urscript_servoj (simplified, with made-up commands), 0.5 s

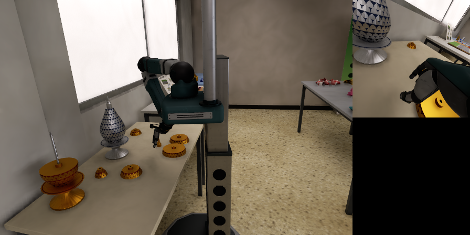R joints 49 79 142 -84 33, 273 -194 97, 37 8 -93, 27 -96 2, 28, tips 15 17 124, 15 76 125, 6 44 74. Torso joints 783. Base. Camera -9 1052 677, 10 -94 -31, -99 -8 -6
servoj([0.8484, 1.3714, 2.4698, -1.4589, 0.5802])
rq_move(180)
set_thumb([0.015, 0.017, 0.124])
set_index([0.015, 0.076, 0.125])
set_middle([0.006, 0.044, 0.074])
set_torso([0.783])
set_base([0.000, 0.000, 0.0000])

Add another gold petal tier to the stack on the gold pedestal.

servoj([1.2135, 1.4752, 2.4622, -1.5561, 0.5743])
set_thumb([0.015, 0.016, 0.124])
set_base([0.000, 0.000, -0.0001])
